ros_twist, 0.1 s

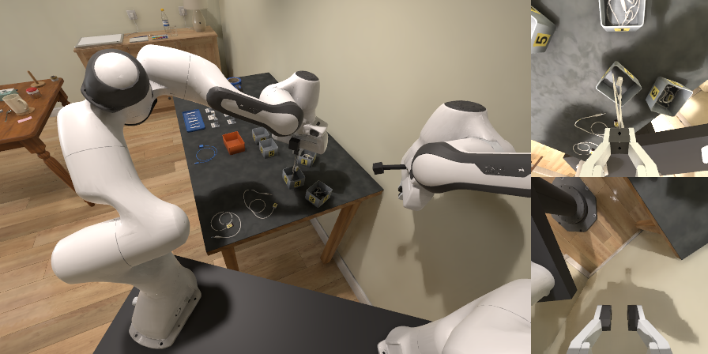R 420 -279 200, 0 0 -100, 99 -12 0, 17. L 563 57 170, 0 0 -100, -24 -97 0, 1. Camera -86 19 714, 66 16 -73, 24 -97 0

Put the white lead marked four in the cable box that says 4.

right_twist: {linear: {x: 0.000, y: 0.000, z: 0.000}, angular: {x: 0.00, y: 0.00, z: 0.00}}
right_gripper: {position: 0.017}
left_twist: {linear: {x: 0.008, y: -0.018, z: -0.106}, angular: {x: 0.00, y: 0.04, z: 1.75}}
left_gripper: {position: 0.000}
